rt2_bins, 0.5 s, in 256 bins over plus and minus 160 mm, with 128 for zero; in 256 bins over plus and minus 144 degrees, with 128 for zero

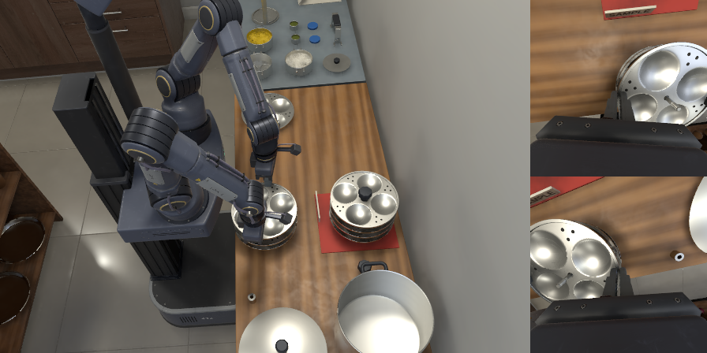R 285 -284 111, 2 6 -100, -19 -98 -6, 5. L 321 -97 112, -1 -6 -100, -19 -98 6, 5. Base. Camera 364 -916 1276, -4 58 -81, 100 -4 -7

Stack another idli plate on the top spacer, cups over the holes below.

0 128 128 121 128 128 128 212 128 128 121 128 128 128 212 128 128 128
